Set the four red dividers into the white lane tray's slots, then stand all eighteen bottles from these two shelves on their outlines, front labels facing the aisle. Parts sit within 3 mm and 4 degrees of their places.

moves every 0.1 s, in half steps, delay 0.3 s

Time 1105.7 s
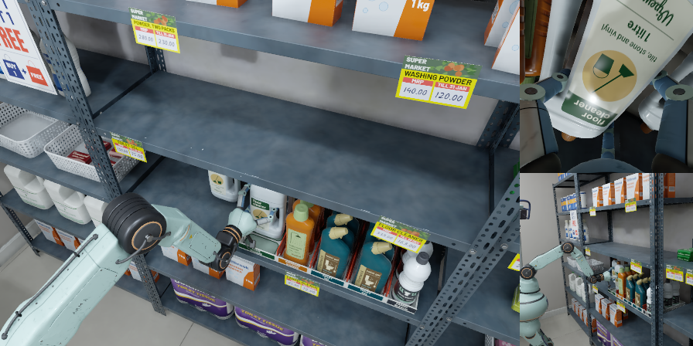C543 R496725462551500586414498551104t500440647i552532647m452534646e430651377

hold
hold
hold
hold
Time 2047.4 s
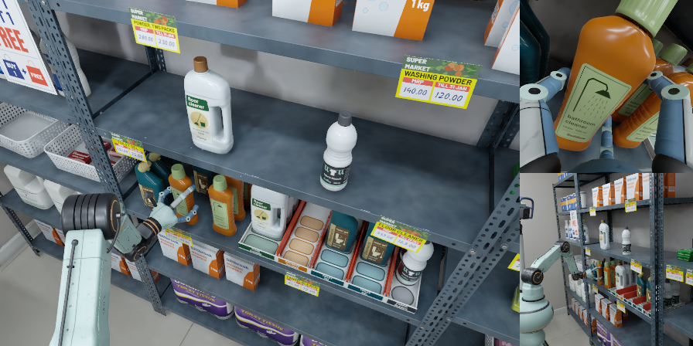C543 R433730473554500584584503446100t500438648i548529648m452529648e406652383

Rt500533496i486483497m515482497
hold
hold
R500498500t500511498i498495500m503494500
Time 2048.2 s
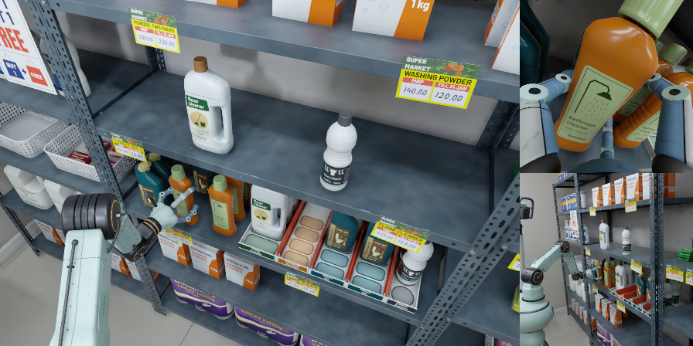C543 R433730473554500584584503446092t500443647i544529646m455529646e406652383

R498480500t500534494i491477497
R500484500
hold
hold
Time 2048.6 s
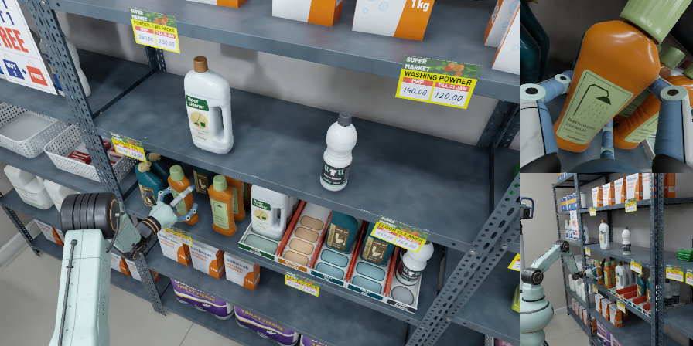C543 R433728473554500584584502446091t500444646i543528647m455529647e406651382

hold
R512492481500498500500
R529486459
R545480439500496500500
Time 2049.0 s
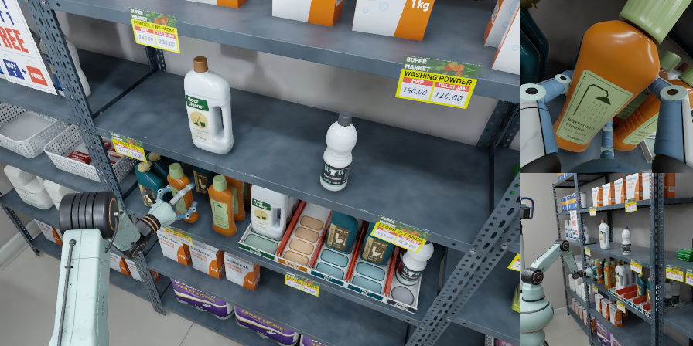C543 R433726473554500584584502446090t500444646i542528647m455528647e406650381

R556478428502494500500
R562478426500494500500
R568480431500496500500
R573482438500496502500
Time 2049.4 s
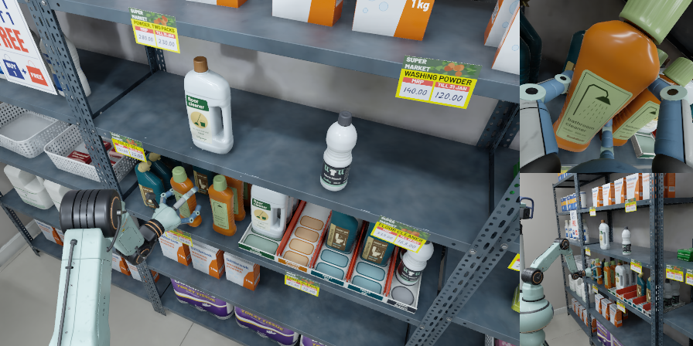C543 R437725467553500585585502447090t500444646i542528647m455528647e410644379

R581482444500496502500
R588482453500496500500
R593482462498494500500
R596482472498494500500
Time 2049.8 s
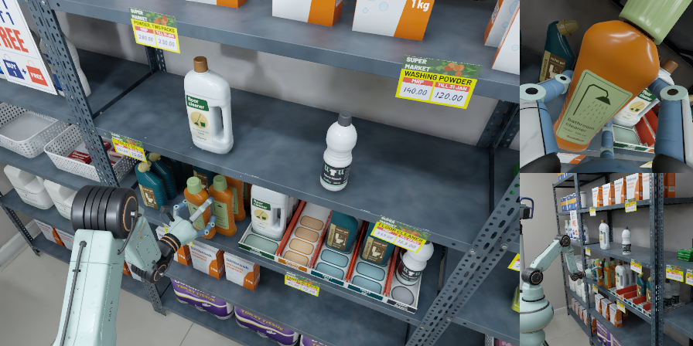C543 R453720449549500587587502451090t500444646i542528647m455528647e422636373

R597482478500496500500
R598482487500496500500
R602482491
R605482493500496502500
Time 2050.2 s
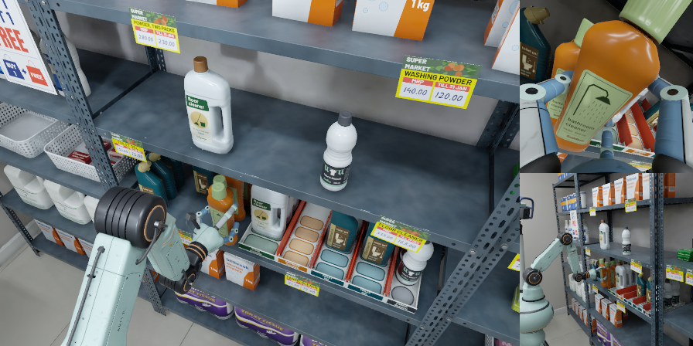C543 R473717441545501589589501455090t500444646i542528647m455528647e438632365

R601484495498496502500
R593486496498496500500
R581490497
R576494500500498500500
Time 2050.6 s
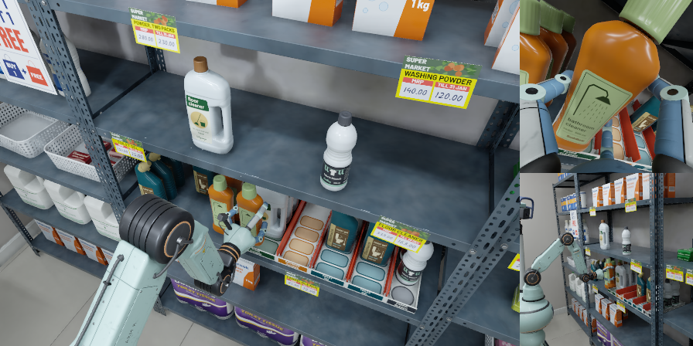C543 R495713439542502591591501458090t500444646i542528647m455528647e451631358

R576496504
R573498510500498502500
R569502516500498502500
R560506525500498500500
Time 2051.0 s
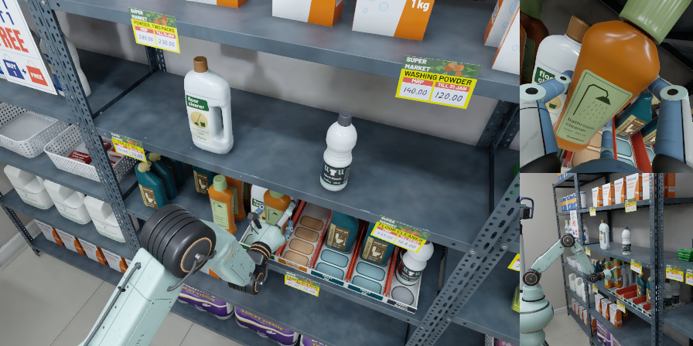C543 R515711438540502592592500460090t500444646i542528647m455528647e461633353

R551510534500498500500
R546514543
R539520551
R530524554500500500500
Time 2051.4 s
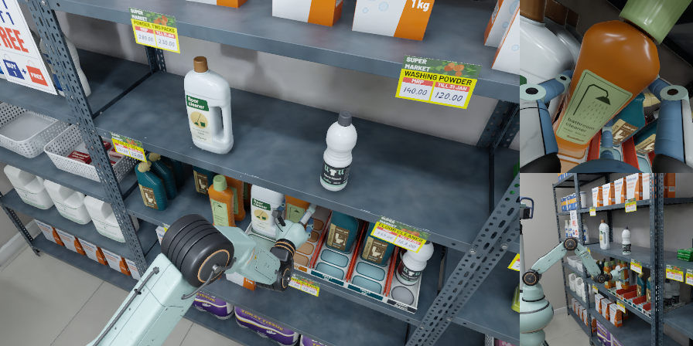C543 R530712442538503593593500462090t500444646i542528647m455528647e468639352

R524526553
R521526551
R519528550
R515524544
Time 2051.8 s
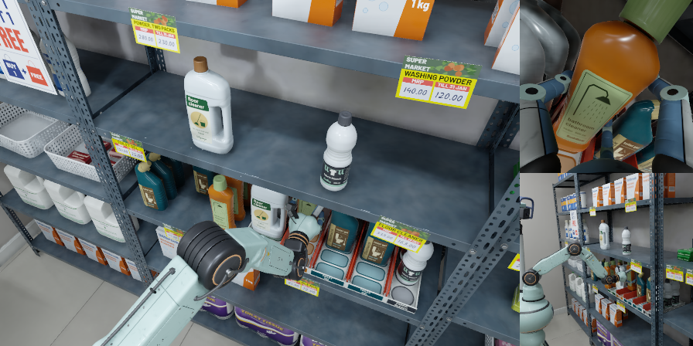C543 R539717452537503593593500463090t500444646i542528647m455528647e473650357

R512518536
R506508519
hold
hold
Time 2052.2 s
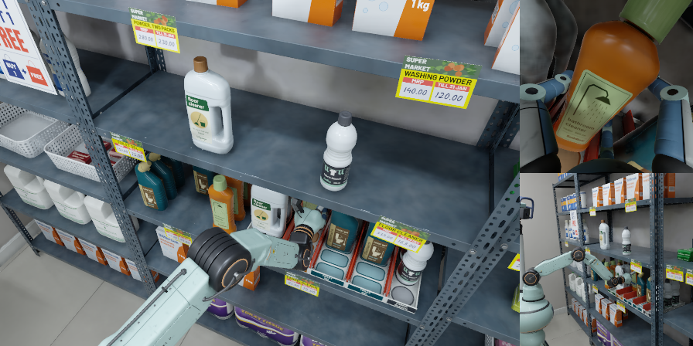C543 R544723463537503593593500463090t500444646i542528647m455528647e475662362

hold
hold
hold
hold
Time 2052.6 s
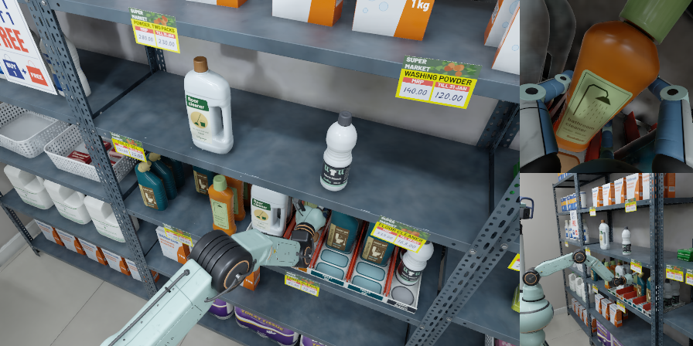C543 R545725465537503593593500462090t500444646i542528647m455528647e476664363

R501502506500496500500
R505506513500492500500
R505510511
R503508506500498500500
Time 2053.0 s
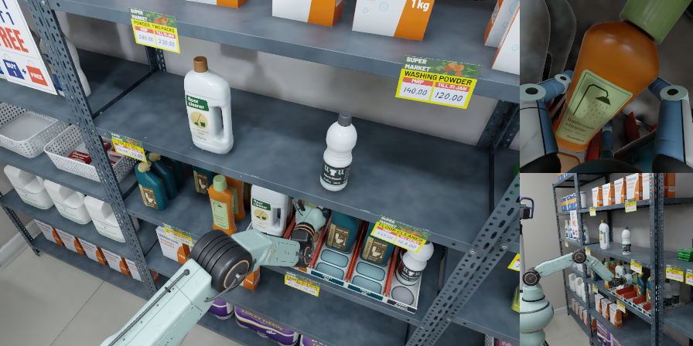C543 R545725466538503593593500462090t500444646i542528647m455528647e475664363

R502504502
hold
hold
hold
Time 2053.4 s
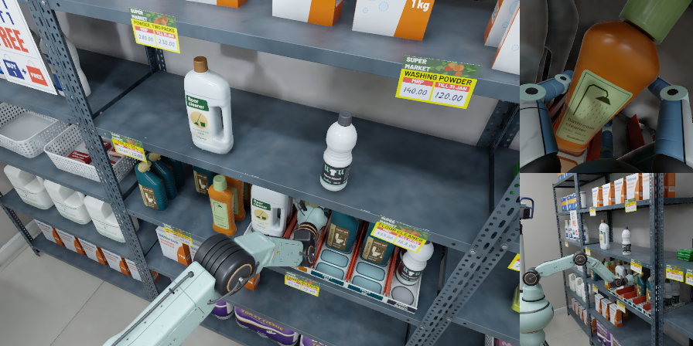C543 R546727468534503594594499466090t500444646i542528647m455528647e477669364

hold
hold
hold
R500498500498498502500
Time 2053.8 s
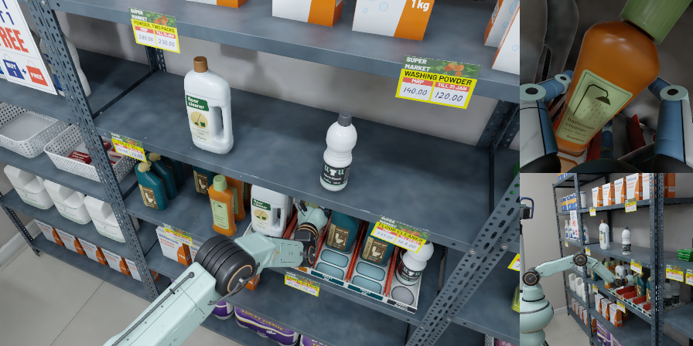C543 R546727468534503594594499466090t500444646i542528647m455528647e477669364

R500500500
R500502500
hold
hold
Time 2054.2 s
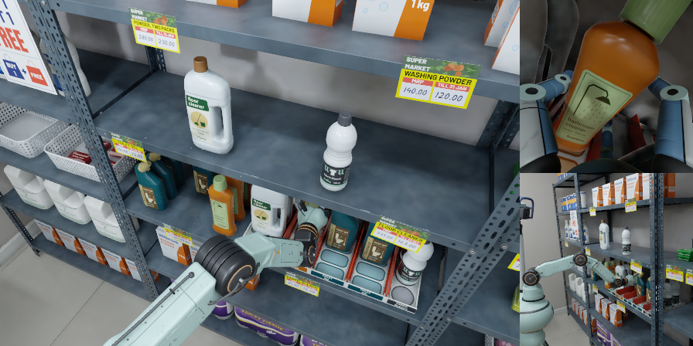C543 R546727468533504594594500467090t500444646i542528647m455528647e477669364

hold
Rt500485499i514508500m488507500
Rt500481497i520512497m483510498
Rt500477496i520511497m480512497
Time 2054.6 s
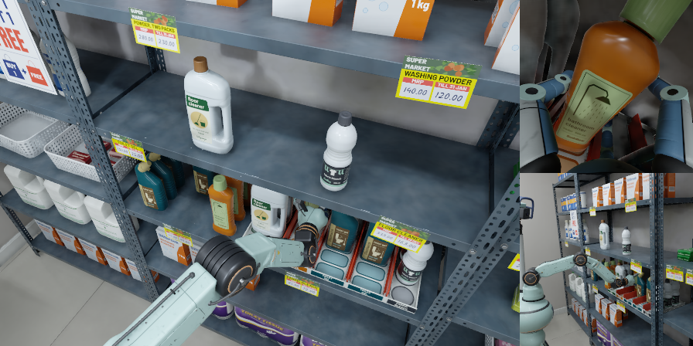C543 R546728468533504594594500467090t500444646i542528647m455528647e477670364

R498506498t500484497i518510496m485509497
Rt500498501i507503500m495502500
R500502500t500507504i500498502m501498502
Rt500513505i496496502m504496502
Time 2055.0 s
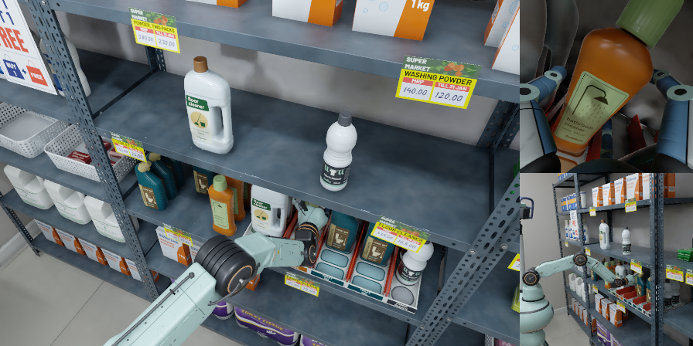C543 R546727468533504594594500467124t500427644i558537646m441536646e477669364

Rt500511503i496496502
Rt500504501
Rt500499499
Rt500497499
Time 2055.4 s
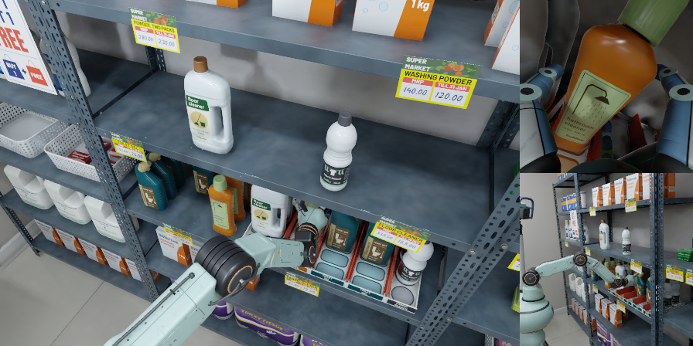C543 R546728468533504594594500467130t500428646i564538646m437537646e477670364

hold
hold
hold
hold
